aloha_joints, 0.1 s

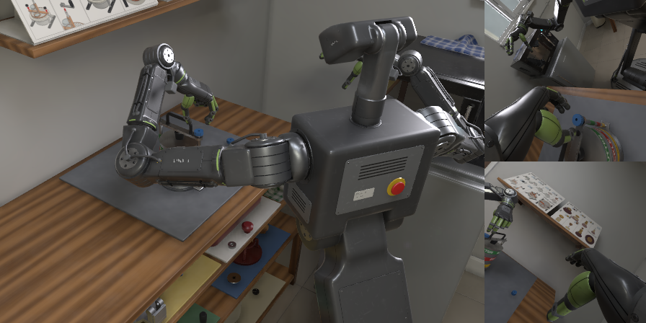R joints 27 56 3 125 87 -52 -6, 460 -203 343, 50 50 -71, 50 50 71, 96, tips 15 -13 123, 21 105 124, 4 106 125, -13 107 121, -27 101 104. L joints 62 50 -31 97 105 -103 -56, 442 245 254, 14 -1 -99, 15 99 1, 37, tips 15 -21 125, 24 -73 125, 6 -73 125, -10 -41 65, -21 -39 58. Torso joints 441. Base. Camera -716 610 933, 76 -33 -56, -37 -93 5
[1.084, 0.878, -0.533, 1.696, 1.828, -1.792, -0.971, 0.39, 0.015, -0.021, 0.125, 0.024, -0.073, 0.125, 0.006, -0.073, 0.125, -0.010, -0.041, 0.065, -0.021, -0.039, 0.058, 0.467, 0.971, 0.049, 2.184, 1.527, -0.900, -0.109, 1.00, 0.015, -0.013, 0.123, 0.021, 0.105, 0.124, 0.004, 0.106, 0.125, -0.013, 0.107, 0.121, -0.027, 0.101, 0.104, 0.441, 0.000, 0.000, 0.000]

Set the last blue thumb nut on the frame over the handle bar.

[1.088, 0.887, -0.465, 1.730, 1.917, -1.742, -0.835, 0.40, 0.015, -0.020, 0.124, 0.023, -0.073, 0.125, 0.006, -0.074, 0.125, -0.010, -0.041, 0.066, -0.021, -0.039, 0.059, 0.467, 0.971, 0.050, 2.184, 1.527, -0.900, -0.108, 1.00, 0.015, -0.013, 0.123, 0.021, 0.105, 0.125, 0.004, 0.107, 0.125, -0.013, 0.107, 0.121, -0.028, 0.104, 0.102, 0.441, 0.000, 0.000, 0.000]
